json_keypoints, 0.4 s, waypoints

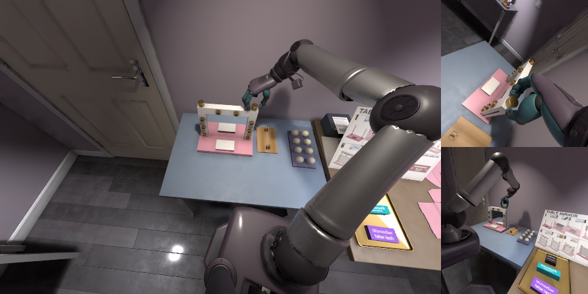R 530 228 263, 1 1 -100, -41 91 0, 31, tips 15 23 124, 24 70 125, 6 70 125, -10 40 66, -21 39 59. Base. Camera 7 179 746, 49 19 -85, 36 -93 0
{"arm": {"points": [529.5, 226.9, 383.0, 540.6, 204.1, 263.0, 519.8, 251.1, 263.1], "thumb": [15.2, 23.4, 124.4], "index": [24.0, 69.8, 125.1], "middle": [6.3, 69.9, 125.2], "ring": [-9.6, 40.0, 65.6], "little": [-21.0, 39.1, 58.6]}, "base": [0.0, 0.0, 0.000]}

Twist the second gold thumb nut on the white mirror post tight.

{"arm": {"points": [531.9, 227.0, 380.6, 548.0, 216.0, 260.5, 515.3, 238.6, 260.6], "thumb": [15.4, 25.7, 124.5], "index": [23.9, 62.8, 125.1], "middle": [6.3, 61.1, 125.1], "ring": [-9.6, 40.0, 65.5], "little": [-21.1, 39.1, 59.9]}, "base": [0.1, 0.0, 0.000]}
